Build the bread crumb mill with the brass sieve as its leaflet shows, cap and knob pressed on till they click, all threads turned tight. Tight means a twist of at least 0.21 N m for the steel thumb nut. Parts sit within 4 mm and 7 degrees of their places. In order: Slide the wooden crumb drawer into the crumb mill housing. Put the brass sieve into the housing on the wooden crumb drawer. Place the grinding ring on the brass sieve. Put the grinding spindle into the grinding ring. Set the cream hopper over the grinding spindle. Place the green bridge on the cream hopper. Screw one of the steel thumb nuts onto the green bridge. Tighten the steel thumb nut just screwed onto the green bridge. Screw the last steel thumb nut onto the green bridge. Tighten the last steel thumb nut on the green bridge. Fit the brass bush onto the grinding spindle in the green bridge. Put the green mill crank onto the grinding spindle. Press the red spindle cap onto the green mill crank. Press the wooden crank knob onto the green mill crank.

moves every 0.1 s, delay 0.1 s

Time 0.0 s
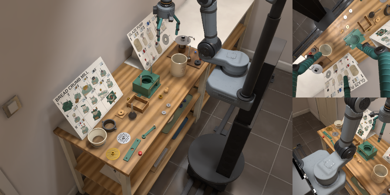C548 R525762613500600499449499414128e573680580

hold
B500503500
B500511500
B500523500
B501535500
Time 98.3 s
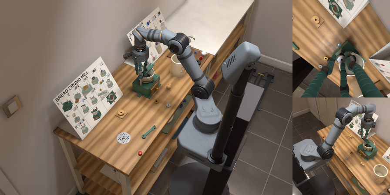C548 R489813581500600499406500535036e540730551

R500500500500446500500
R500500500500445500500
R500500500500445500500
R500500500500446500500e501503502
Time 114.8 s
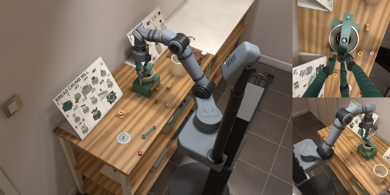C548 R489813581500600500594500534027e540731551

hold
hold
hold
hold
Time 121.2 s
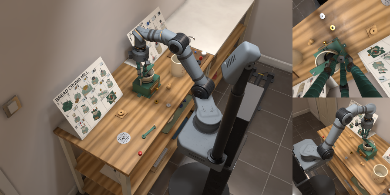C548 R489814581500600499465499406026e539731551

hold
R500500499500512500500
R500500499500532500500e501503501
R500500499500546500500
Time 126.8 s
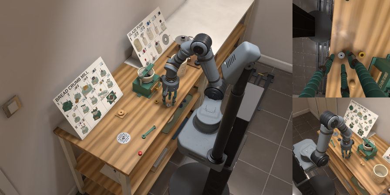C548 R534845554500600501406500467047e565723539

R499514499e494508503
R500515499
R501512499
R500508500
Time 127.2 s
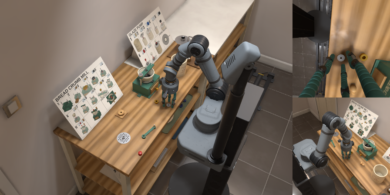C548 R533851553500600501406501467047e561727540

hold
hold
R500500500500500500469
hold
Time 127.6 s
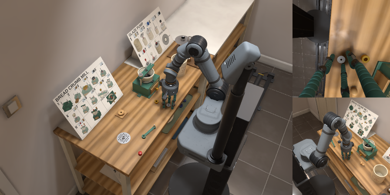C548 R534853553500600501406500467047e561727541

hold
hold
hold
hold
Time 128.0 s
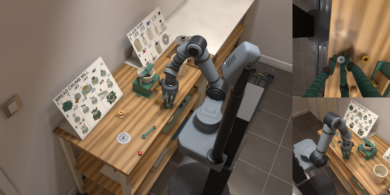C548 R533853553500600501406501467027e561727541

hold
hold
hold
hold
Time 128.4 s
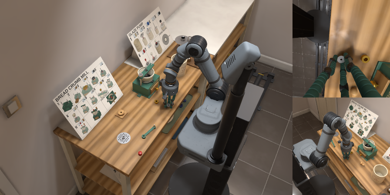C548 R533853553500600501406500467026e561727541

R500495500
R500489500500499500500
R499479502500497500500
R498471504500495500500
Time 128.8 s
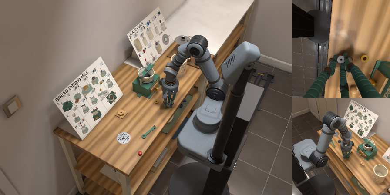C548 R533849553500600500406500466025e564725539

R496467508500490499500
R494467512500486499500
R492472514500484499500
R491476516500481499500
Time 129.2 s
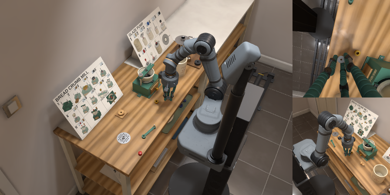C548 R531835557500600500413500450025e571721538

R488475520500475499500
R486472526500469500500
R483472532500462500500
R480472537501456499500
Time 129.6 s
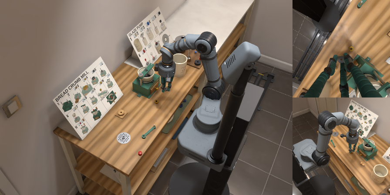C548 R525822569499600499448499415025e570721541

R477474539501452499500
R477476540501450499500
R478478541501450499500
R478479540501451500500
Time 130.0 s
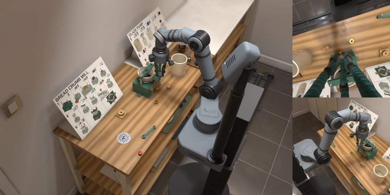C548 R516812584500600499510499401025e560725549

R479482537501455500500
R481485534501459500500
R483489529501464500500
R486493525501470499500
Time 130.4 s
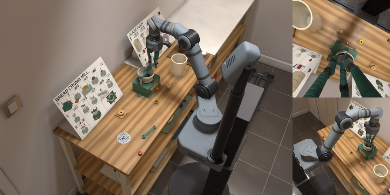C548 R507804599500600499569500428025e549731559

R489497521501476499500
R491501516501481500500
R495504509501488500500
R497505504
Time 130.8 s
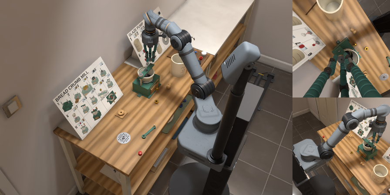C548 R503803607501600500589499455025e543735564

R499503501500499501500
hold
hold
hold
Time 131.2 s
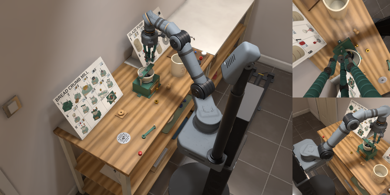C548 R503805608500600500590500457025e543735564

hold
R503503501
R507507502
R508511503499500500500
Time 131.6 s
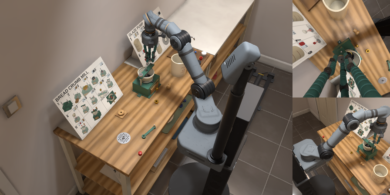C548 R504806608500600500590500457025e544735564

R507514503
R503514502
R501511500
R500507499
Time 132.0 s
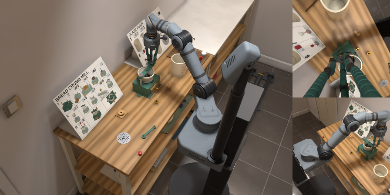C548 R506812609500600499590500457025e546736565

R500506500500504500500
R500503500500523500500e501504502
R500503500500544499500
R500503500500553500500
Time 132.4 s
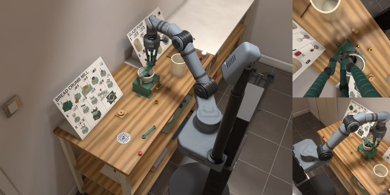C548 R506813609500600499571499429025e546737566

R500503500500555500500
R500503500500555499500
R500503500500555500500
R500503500500555500500e501502502
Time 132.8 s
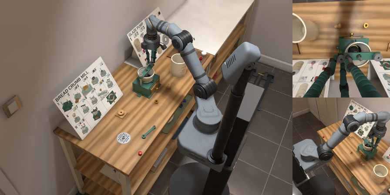C548 R506813609500600499495499400025e546736565

R500503500500555499500
R500503500500555500500
R500503500500555500500
R500503500500555500500
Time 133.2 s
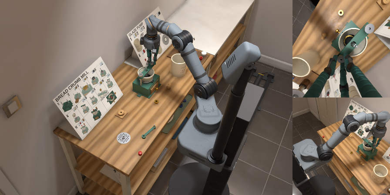C548 R506813609500600499423500436025e546736566

R500503500500555500500
R500503500500556499500e500502500
R500503500500556500500
R500503500500555500500
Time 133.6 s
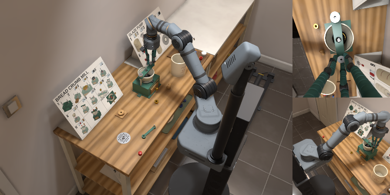C548 R506813609500600499401500515025e546736566

R500503500500555499500
R500503500501555500500
R500503500501555500500e501502501
R500503500500555499500
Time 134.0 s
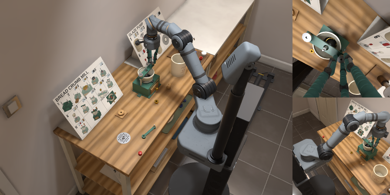C548 R506813609500600499445500583025e546736565

R500503500500555500500
R500503500500555500500
R500504500500555499500
R500504500500556499500
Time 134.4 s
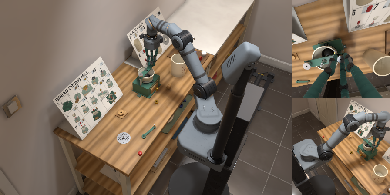C548 R506813609500600499524501597025e545736565

R500504500500555500500
R500504500500555500500e500501501
R500504500500551499500e500503501
R500504500500532500500
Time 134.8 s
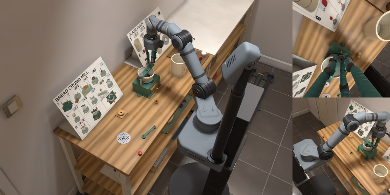C548 R506813609500600499587500549025e545736565

R500504500500512500500
hold
hold
R500504500500500499510
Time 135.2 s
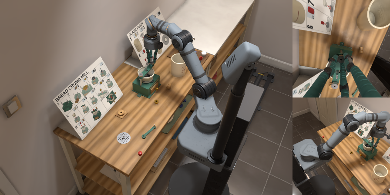C548 R506813609500600499592500540025e545736565

hold
hold
hold
R500499500500496500500
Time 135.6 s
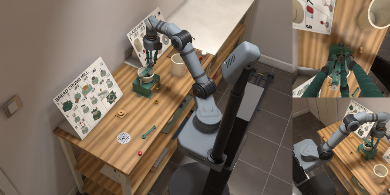C548 R506814609501600499592500540036e545736565

R500499500500477500500
R500500500500456500500
R500500500499447500500
R500500500499445500500
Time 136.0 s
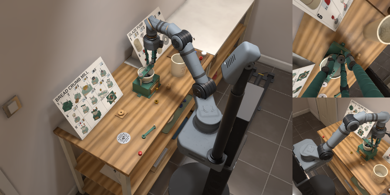C548 R506814609501600499557500582036e545736565

R500500500500445500500
R500499500500445500500
R500499500499446500500
R500500500499446500500e502503502
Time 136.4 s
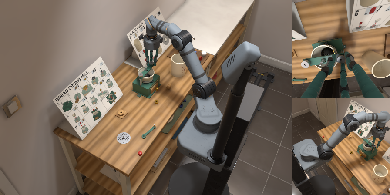C548 R506813609501600499477501597036e545736565

R500501501500445500500
R501500500500445500500
R500500499499446500500
R499500500499446500500
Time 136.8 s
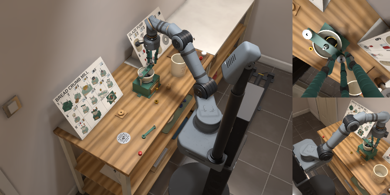C548 R506814609501600499412501547036e546736565

R500500501499445500500
R500500500500445500500
R500500500500445500500e502503501
R500500500499445500500
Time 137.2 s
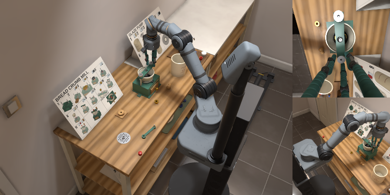C548 R506813609500600500406500466036e546736565

R500500500499446500500
R500500500500446500500
R500499499500445500500
R500499500499445500500
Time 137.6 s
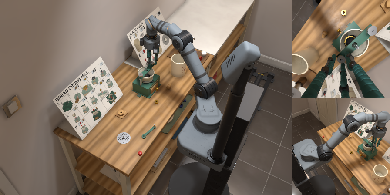C548 R506813609500600499463499407036e546736565

R500500500499446499500
R500501500500446499500
R500500500500445500500
R500499500500445500500e502503501
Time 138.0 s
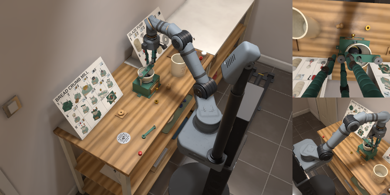C548 R506813609500600499544499410036e546736565

R500500500500445500500
R500500500499445500500
R500500500499446500500
R500500500500450500500
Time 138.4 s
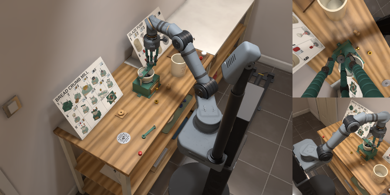C548 R506813609500600499596500473036e546737566

R500500500500468500500
R500500500500489500480
hold
hold
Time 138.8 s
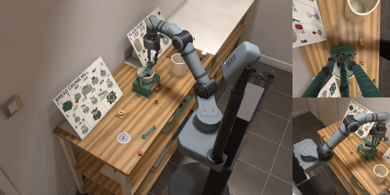C548 R506813609500600499600500501027e546737566

hold
hold
hold
hold
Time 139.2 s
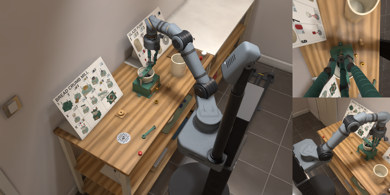C548 R506813609500600499600500501026e546737566

hold
R500499500500504500500
R500500500500525500500
R500500500501547500500
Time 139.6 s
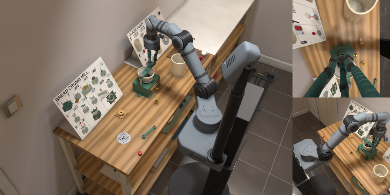C548 R506813609500600499599500484026e546736566

R500500500500556500500e500502501
R500500500500558500500
R500500500501558500500
R500500500500559500500
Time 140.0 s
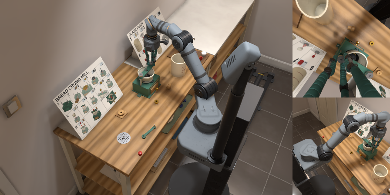C548 R506813609500600499551499414026e546737566

R500500500500559500500
R500500500501558500500e501502501
R500500500501558500500
R500500500500559500500
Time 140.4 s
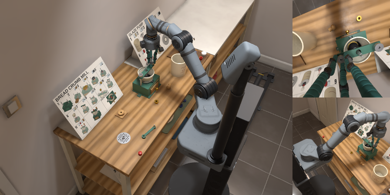C548 R506813609500600499465499406026e546737566

R500500500500558500500
R500500500501558500500
R500500500501559500500
R500500500501559500500
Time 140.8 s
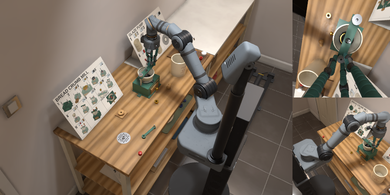C548 R506813609500600499405500469026e546736566

R500500500501558500500e501501500
R500500500501558500500
R500500500501559500500
R500500500501559500500
